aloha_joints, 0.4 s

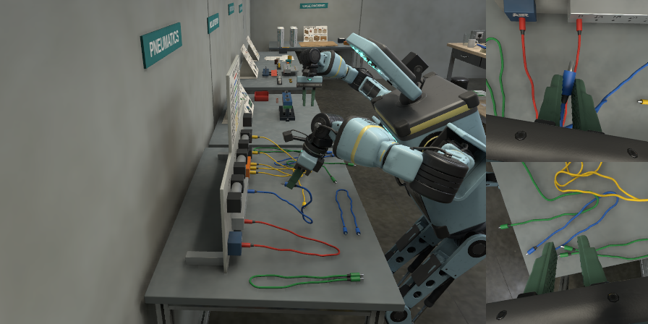R joints 153 77 -100 102 117 -106 -56, 412 -412 282, 2 25 -97, 100 -3 1, 26. L joints 147 63 -104 115 92 -74 40, 523 287 232, 44 -12 -89, -24 -97 1, 13. Torso joints 410. Base. Camera 595 1331 761, 6 -91 -40, -100 -6 -2
[2.567, 1.091, -1.822, 2.009, 1.602, -1.296, 0.691, 0.11, 2.678, 1.338, -1.737, 1.785, 2.049, -1.849, -0.975, 0.23, 0.410, 0.000, 0.000, 0.000]

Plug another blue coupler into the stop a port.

[2.495, 1.049, -1.845, 1.827, 1.510, -1.300, 0.771, 0.00, 2.677, 1.338, -1.737, 1.784, 2.048, -1.849, -0.976, 0.23, 0.409, 0.000, 0.000, 0.000]
